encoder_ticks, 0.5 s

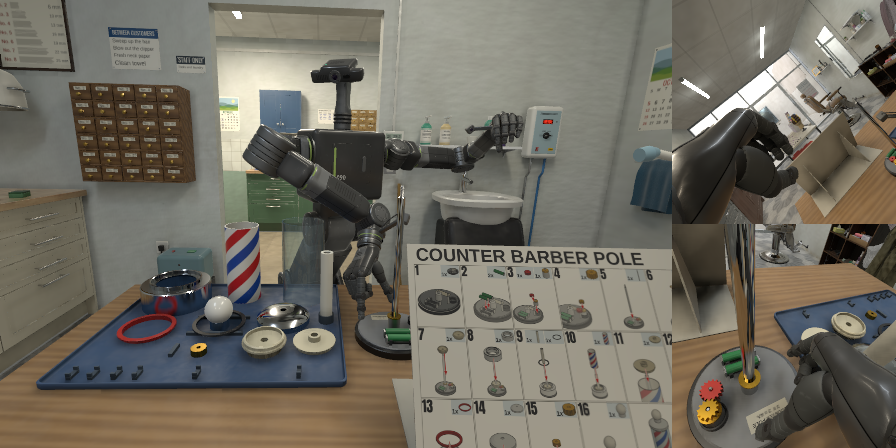R joints 94 28 -124 105 -135 84 -9, 513 -180 61, 41 15 -90, 33 -94 0, 66, tips 17 -7 124, 15 104 124, 6 43 74, -10 40 66, -21 39 60. L joints 49 84 -25 112 134 -39 -41, 442 269 426, 48 -51 -71, -39 60 -69, 16, tips 15 -31 124, 21 -62 125, 4 -62 126, -12 -62 122, -28 -65 109. Torso joints 312. Base. Camera 1067 -584 397, -86 46 -22, 47 88 2
3119,2365,638,3245,518,3009,1948,66,17,-7,124,15,104,124,6,43,74,-10,40,66,-21,39,60,2607,3001,1768,3328,3574,1600,1581,16,15,-31,124,21,-62,125,4,-62,126,-12,-62,122,-28,-65,109,312,0,0,2048

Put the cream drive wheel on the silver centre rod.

3155,2362,678,3251,597,3077,1960,68,15,-10,124,15,103,125,6,43,74,-10,40,65,-22,39,60,2606,3001,1769,3327,3575,1600,1580,16,15,-31,124,21,-63,126,4,-63,126,-12,-62,122,-28,-65,109,312,0,0,2048
